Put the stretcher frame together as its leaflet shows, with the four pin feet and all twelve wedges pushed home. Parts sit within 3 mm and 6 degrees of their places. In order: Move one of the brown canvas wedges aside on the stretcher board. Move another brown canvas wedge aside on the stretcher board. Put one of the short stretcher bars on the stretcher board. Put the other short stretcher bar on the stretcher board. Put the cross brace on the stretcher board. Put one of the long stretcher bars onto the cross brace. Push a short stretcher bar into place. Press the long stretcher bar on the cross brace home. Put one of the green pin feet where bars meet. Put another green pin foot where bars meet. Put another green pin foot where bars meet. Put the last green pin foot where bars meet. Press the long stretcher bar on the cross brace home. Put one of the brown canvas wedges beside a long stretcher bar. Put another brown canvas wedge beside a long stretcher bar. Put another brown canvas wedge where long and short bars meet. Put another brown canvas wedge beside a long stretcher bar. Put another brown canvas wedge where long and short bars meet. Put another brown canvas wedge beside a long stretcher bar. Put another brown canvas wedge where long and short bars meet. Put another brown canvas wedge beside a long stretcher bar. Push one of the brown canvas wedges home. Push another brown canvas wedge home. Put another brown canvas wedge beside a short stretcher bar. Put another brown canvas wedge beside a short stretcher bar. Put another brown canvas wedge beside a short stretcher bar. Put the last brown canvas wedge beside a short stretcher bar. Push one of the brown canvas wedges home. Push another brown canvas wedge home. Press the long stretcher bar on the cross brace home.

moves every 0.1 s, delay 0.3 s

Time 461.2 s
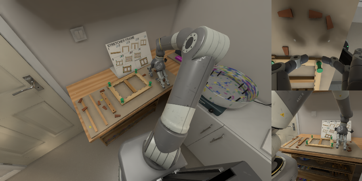C551 R540658407493599487561494421036t500465659i530621660m500524660r470625657e554547327

R491502512t500503500i500503497m500498499r500499501
R491502512499500501500t500504499i500501499m500494498r500495505e501512513
R490502512498500501500t500500499i500504496m500499500r500500501
R491502513498500502500t500501500i500503497m500502501r500501499
R491502512
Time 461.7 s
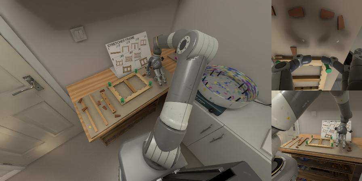C551 R534659414491598484562493422025t500473658i530620661m500522660r470624657e553554336

R491502512499499501500i500503497r500502498
R491502512498499501500t500501500i500503497
R491502512i500503497
R491502512499500502500i500503497
R490501512499500502500i500504496
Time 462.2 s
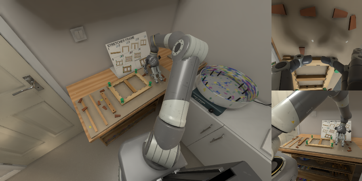C551 R530660420489598481562492422025t500474658i530618663m500522660r470622659e552559342

R491503512498500501500r500503497
R492503511i500506495
R492503510499499501500
R494503507
R497505505500500501500i500505496
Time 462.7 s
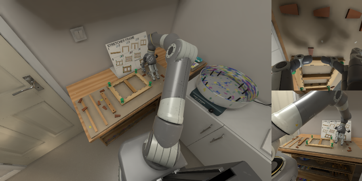C551 R524661427487596477563491423024t500475658i530615665m500523660r470623659e548567348

R499504502i500505496
R500504500i500505496
R500503500500500500500i500504496
hold
R500500500
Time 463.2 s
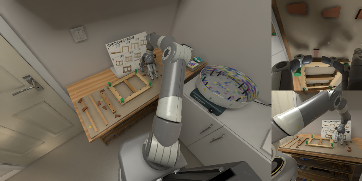C551 R522663430485596476564491423024t500475658i530620661m500523660r470622659e546572352

hold
hold
hold
R500503499
R500506499500501500500
R500510499
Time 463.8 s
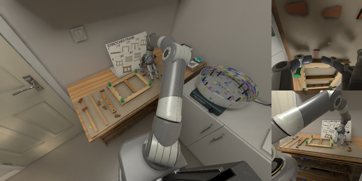C551 R522664430485596476564491423024t500475658i530624657m500523660r470622659e547572352

R500512499e505505502
R500510499
R500505500
R500502500
hold
